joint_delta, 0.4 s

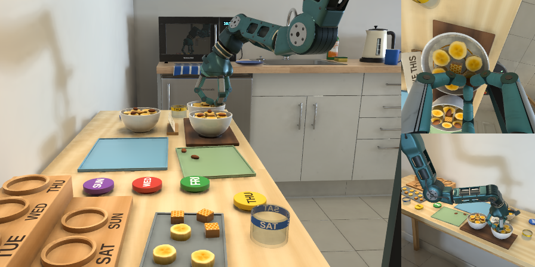R joints 48 15 86 29 -71 133, 413 -295 890, 3 -1 -100, -100 6 -3, 9, tips 0 -13 136, 12 7 136, -11 6 136. Torso joints 790. Base. Camera 248 832 1109, 18 -95 -26, -98 -18 0

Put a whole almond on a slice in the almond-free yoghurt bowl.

R500500497501503498504t500497500i501501500m499501500 B500500500
